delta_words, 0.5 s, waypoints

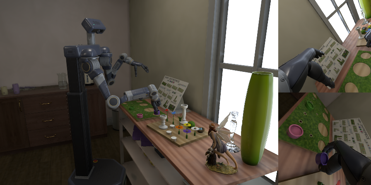R 132 557 1535, 29 96 0, -2 0 100, 42, tips 15 18 124, 24 75 125, 6 75 125, -10 42 57, -22 41 52. L 19 304 1880, 34 94 -7, -92 34 19, 96, tips 15 12 123, 21 -106 124, 4 -106 125, -13 -107 122, -28 -104 102. Base. Camera 638, 0 25 97, 100 2 0

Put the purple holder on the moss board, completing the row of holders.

R left 11 down 1 away 121 ccw 1 close 15t501513498i499492499m500493499r499501499l500501499 L right 0 B500500500
